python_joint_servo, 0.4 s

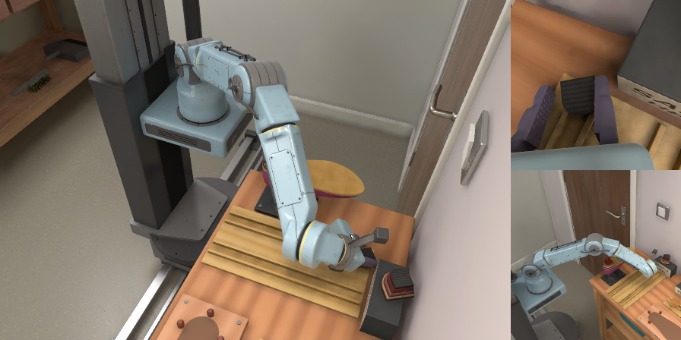R joints 40 64 -10 62 48 79 40, 660 -375 852, 64 46 -61, 58 -81 0, 45. Torso joints 468. Base. Camera 630 -936 1635, -27 65 -71, 92 39 1
arm.servo_j([0.692, 1.112, -0.176, 1.089, 0.839, 1.380, 0.702])
arm.gripper.move(0.045)
torso.move(0.468)
base.move(0.000, 0.000, 0.000)

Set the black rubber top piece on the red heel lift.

arm.gripper.move(0.026)
